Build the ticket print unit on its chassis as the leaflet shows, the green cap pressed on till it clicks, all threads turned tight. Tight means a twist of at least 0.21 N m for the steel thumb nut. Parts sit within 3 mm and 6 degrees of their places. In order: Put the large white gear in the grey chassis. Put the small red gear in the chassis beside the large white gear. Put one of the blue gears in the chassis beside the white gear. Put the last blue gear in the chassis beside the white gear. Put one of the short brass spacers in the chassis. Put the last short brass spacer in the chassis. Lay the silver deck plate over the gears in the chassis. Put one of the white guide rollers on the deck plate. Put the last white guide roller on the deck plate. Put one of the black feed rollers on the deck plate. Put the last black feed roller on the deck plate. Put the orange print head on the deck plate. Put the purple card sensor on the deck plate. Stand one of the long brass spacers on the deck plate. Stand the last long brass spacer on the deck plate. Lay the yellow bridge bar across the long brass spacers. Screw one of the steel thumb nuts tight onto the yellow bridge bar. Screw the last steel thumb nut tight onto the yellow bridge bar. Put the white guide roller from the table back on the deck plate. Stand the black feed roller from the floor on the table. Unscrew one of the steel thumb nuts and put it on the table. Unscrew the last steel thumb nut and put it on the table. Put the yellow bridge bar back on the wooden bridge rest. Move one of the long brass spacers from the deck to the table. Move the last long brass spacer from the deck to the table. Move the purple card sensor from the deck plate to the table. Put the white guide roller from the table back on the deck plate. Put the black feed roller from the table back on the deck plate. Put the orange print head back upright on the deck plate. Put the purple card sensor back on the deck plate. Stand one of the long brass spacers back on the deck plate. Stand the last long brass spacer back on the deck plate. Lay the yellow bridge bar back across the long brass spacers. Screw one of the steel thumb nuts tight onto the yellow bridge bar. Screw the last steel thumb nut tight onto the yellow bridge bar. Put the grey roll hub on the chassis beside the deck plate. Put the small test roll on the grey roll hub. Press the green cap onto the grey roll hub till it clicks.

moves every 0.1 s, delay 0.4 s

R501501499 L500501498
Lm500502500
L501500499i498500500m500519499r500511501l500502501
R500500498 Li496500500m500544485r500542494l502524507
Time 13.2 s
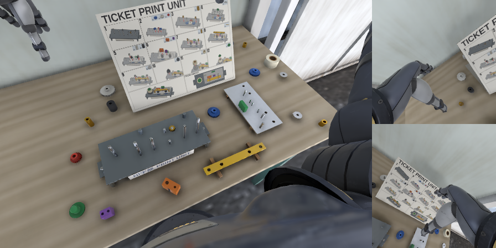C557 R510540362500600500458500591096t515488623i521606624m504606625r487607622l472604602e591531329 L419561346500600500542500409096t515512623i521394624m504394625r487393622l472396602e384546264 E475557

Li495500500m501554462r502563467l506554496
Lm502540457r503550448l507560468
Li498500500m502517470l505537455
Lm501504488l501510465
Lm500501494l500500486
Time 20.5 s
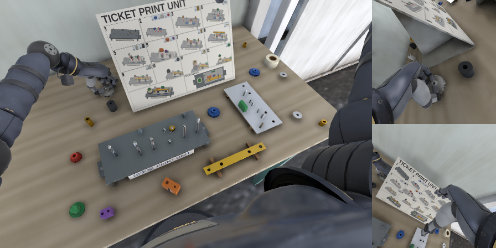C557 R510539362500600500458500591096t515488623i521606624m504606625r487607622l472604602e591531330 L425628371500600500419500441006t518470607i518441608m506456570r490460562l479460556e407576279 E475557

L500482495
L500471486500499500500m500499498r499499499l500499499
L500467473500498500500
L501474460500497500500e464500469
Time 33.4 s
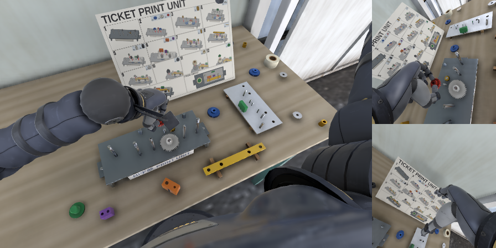C557 R510540362500600500458500591096t515488623i521606624m504606625r487607622l472604602e590531329 L482606320500600500464499407006t518468606i518439608m507455563r490457556l478459551e401582271 E475557

hold
hold
L500500499502502499500
L501501499503504499500
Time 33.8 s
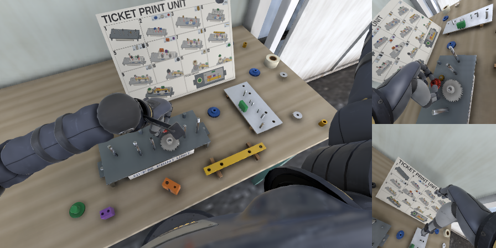C557 R510540362500600500458500591096t515488623i521606624m504606625r487607622l472604602e591531329 L484614321500600500464500407006t518468606i518439608m507455563r490457556l478459551e402586270 E475557

L501503498503505499500
L500504498502505499500
L500505499
L501506499
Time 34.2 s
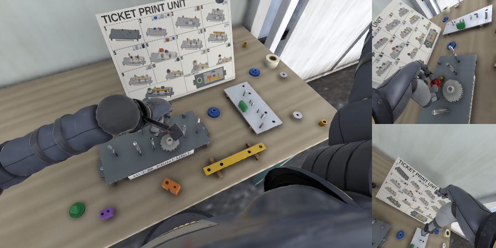C557 R510540362500600500458500591096t515488623i521606624m504606625r487607622l472604602e591531329 L484614321500600501463501407006t518468606i518439608m507455563r490457556l478459551e401586269 E475557

L501508499
L500508499
L500508499
L500508499
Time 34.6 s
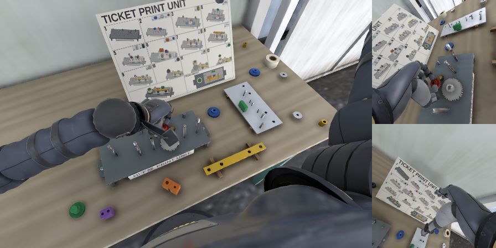C557 R510540362500600500458500591096t515488623i521606624m504606625r487607622l472604602e591531329 L484615321502600504458504409006t518468606i518439608m507455563r490457556l478459551e399586267 E475557

L500506499
hold
hold
Lt500495498i502508495
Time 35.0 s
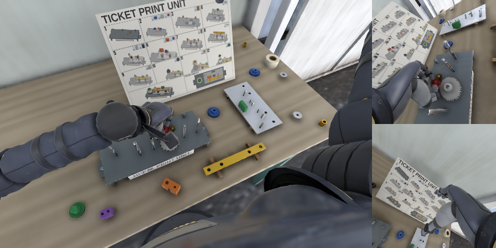C557 R510540362500600500458500591096t515488623i521606624m504606625r487607622l472604602e591531329 L484618321502600504458504410006t518468606i518439608m507455563r490457556l478459551e399588266 E475557

Lt500496499i501506497
L501500498t500499500i500502499
Lt500501500i500499500
L501500499t500502500i500498500
Lt500503501i500497500
